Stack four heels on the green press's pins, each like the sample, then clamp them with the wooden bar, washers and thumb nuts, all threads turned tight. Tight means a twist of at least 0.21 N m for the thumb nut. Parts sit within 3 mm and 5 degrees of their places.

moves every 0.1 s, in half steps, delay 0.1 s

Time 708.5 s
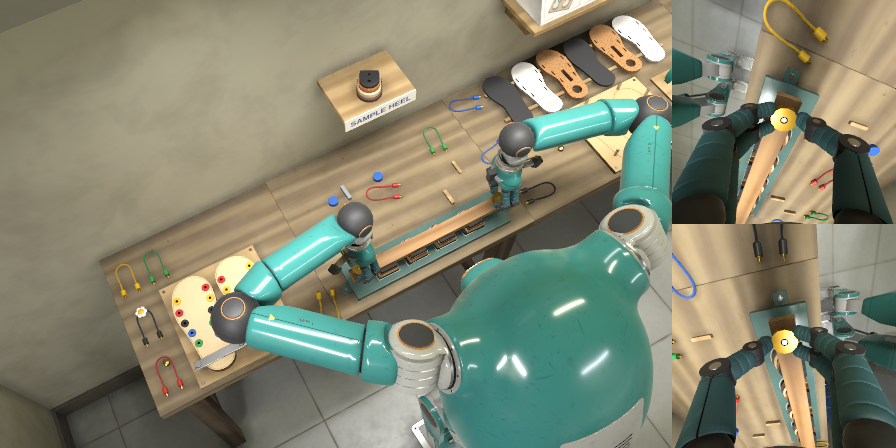C562 R583845449501600501512501401020t500480645i512517647m488517646e655793464 L498846404500600500445500584020t500521645i512484646m488484646e444782352

R498500496498620499500 L501498498500612500500
R498500496498620499500 L502498497500610500500e502494501
R499498494499620502500 L502498497499610502500
R499500494499620502500 L502498497500612500500
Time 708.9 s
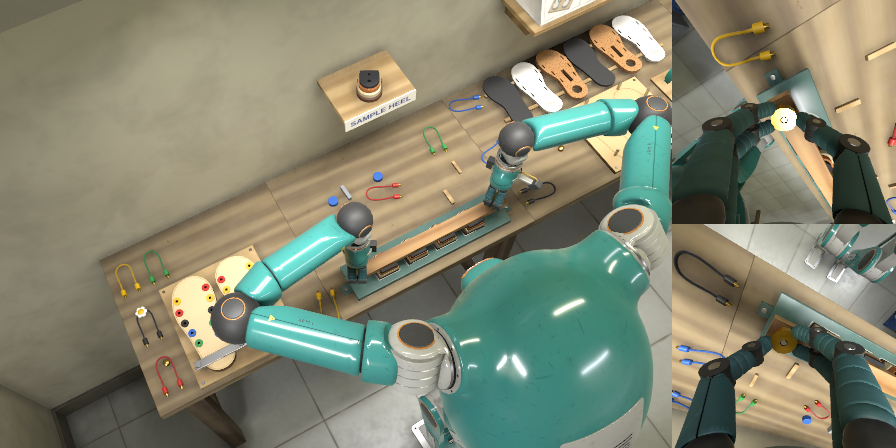C562 R583845449501600500430501429020t500479645i512516646m488516646e655794464 L498846404501600500525500597020t500521645i512484646m488484646e444782353

R498500496500622500500 L502500497500612500500
R498498496500620500500 L502500497500610500500e500494500
R498498496499620502500 L502498497500610500500
R498498496499620502500 L502498497500612500500
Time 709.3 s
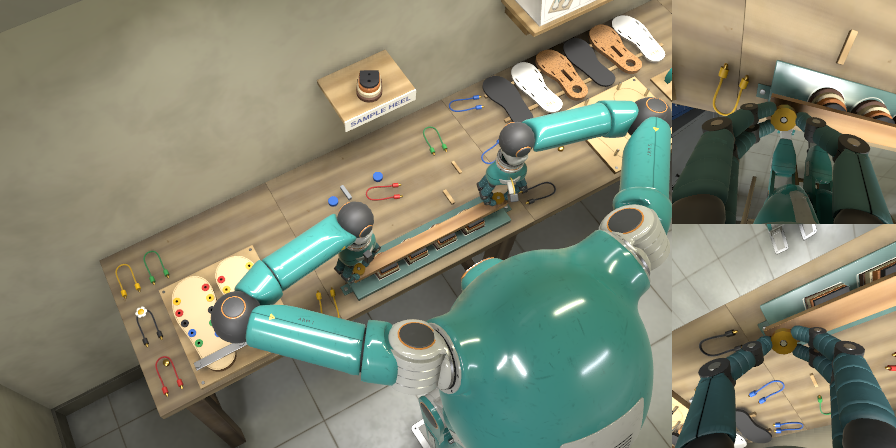C562 R583845449501600500401501510020t500479645i512516646m488517646e655795463 L499846404500600500589500546020t500520645i512484646m488484646e444781353

R498498496500620500500e497500501 L500500496500612500500
R497498498500620500500 L500500496500610500500
R497498498500622500500 L500498496500610500500
R497498498500622500500 L500498496500612500500e500494500
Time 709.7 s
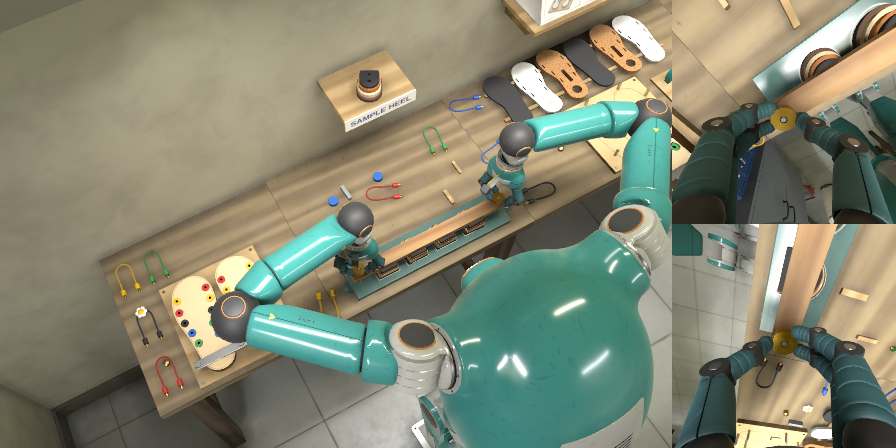C562 R583845449501600500446501584019t500480645i512516646m488518646e655796463 L499846404501600500594500465020t500520645i512483646m488483646e444782352

R497498498500620500500 L499500497500612500500
R497498498500620500500 L499500497499610502500
R498498499500620500500t500511496i500492497m500493498e501500498 L499498497501610503500
R498500499502620501500t500505498i500496499m500496499 L499500497500612500500
